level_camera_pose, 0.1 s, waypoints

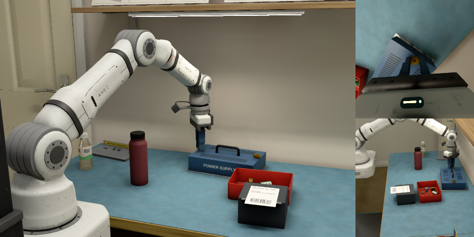R 73 475 1495, 1 100 1, -23 0 97, 23. Base. Camera 546, 0 24 97, 100 2 0
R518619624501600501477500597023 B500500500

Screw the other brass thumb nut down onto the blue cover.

R518619624500600500543500590000
